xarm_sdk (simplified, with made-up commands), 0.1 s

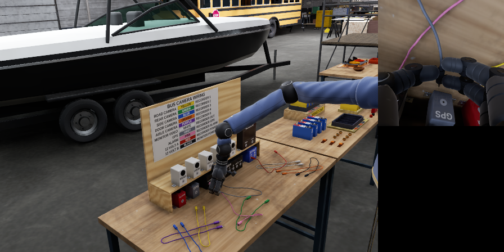R 841 -359 59, 16 -2 -99, 20 98 1, 3, tips 0 -14 159, 15 10 160, -15 13 161. Base. Camera 553 1134 1012, 26 -90 -35, -97 -26 -5
arm.set_servo_cartesian([841.3, -358.8, 58.7, 179.5, 9.5, 168.2])
arm.set_gripper_position(15)
arm.move_thumb(0.0, -14.1, 159.2)
arm.move_index(15.2, 9.7, 159.6)
arm.move_middle(-15.2, 12.6, 161.3)
base.move(0.0, 0.0, 0.0)

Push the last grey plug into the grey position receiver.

arm.set_servo_cartesian([883.9, -344.5, 43.7, 180.2, 10.1, 157.3])
arm.set_gripper_position(0)
arm.move_thumb(0.0, 0.1, 150.2)
arm.move_index(15.2, -0.1, 154.2)
arm.move_middle(-15.2, -1.4, 153.8)
